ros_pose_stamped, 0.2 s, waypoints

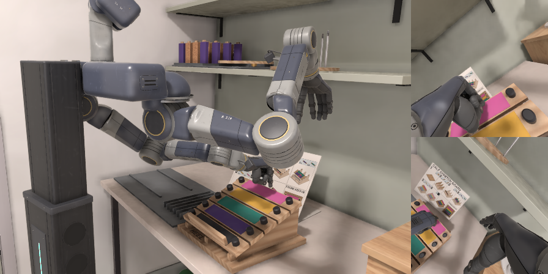R 430 -427 453, 0 0 -100, 100 0 0, 96, tips 15 -12 123, 21 106 124, 4 106 125, -13 107 122, -28 104 102. L 492 -281 196, 43 -18 -88, -85 24 -46, 0, tips 21 -44 80, 17 -48 125, 6 -43 74, -10 -40 66, -23 -39 60. Base. Camera -504 -848 604, 74 64 -21, 66 -75 2
right_pose: {position: {x: 0.4303, y: -0.4272, z: 0.4526}, orientation: {x: -0.707, y: -0.707, z: 0.000, w: 0.002}}
right_gripper: {position: 0.0960}
right_thumb: {thumb_x: 0.0149, thumb_y: -0.0120, thumb_z: 0.1231}
right_index: {index_x: 0.0211, index_y: 0.1056, index_z: 0.1242}
right_middle: {middle_x: 0.0039, middle_y: 0.1063, middle_z: 0.1253}
right_ring: {ring_x: -0.0126, ring_y: 0.1067, ring_z: 0.1216}
right_little: {little_x: -0.0281, little_y: 0.1044, little_z: 0.1022}
left_pose: {position: {x: 0.4921, y: -0.2814, z: 0.1958}, orientation: {x: -0.578, y: 0.779, z: -0.208, w: 0.121}}
left_gripper: {position: 0.0000}
left_thumb: {thumb_x: 0.0213, thumb_y: -0.0443, thumb_z: 0.0804}
left_index: {index_x: 0.0174, index_y: -0.0478, index_z: 0.1246}
left_middle: {middle_x: 0.0062, middle_y: -0.0434, middle_z: 0.0744}
left_ring: {ring_x: -0.0096, ring_y: -0.0401, ring_z: 0.0662}
left_little: {little_x: -0.0226, little_y: -0.0386, little_z: 0.0595}
base: {forward: 0.0000, left: 0.0000, turn_left: 0.000}

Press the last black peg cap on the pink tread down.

right_pose: {position: {x: 0.4293, y: -0.4268, z: 0.4527}, orientation: {x: -0.707, y: -0.707, z: 0.000, w: 0.002}}
left_pose: {position: {x: 0.4773, y: -0.3336, z: 0.1930}, orientation: {x: -0.577, y: 0.780, z: -0.210, w: 0.121}}
left_thumb: {thumb_x: 0.0213, thumb_y: -0.0437, thumb_z: 0.0805}
left_index: {index_x: 0.0176, index_y: -0.0482, index_z: 0.1245}
left_middle: {middle_x: 0.0062, middle_y: -0.0431, middle_z: 0.0746}
left_ring: {ring_x: -0.0095, ring_y: -0.0401, ring_z: 0.0661}
left_little: {little_x: -0.0226, little_y: -0.0386, little_z: 0.0594}
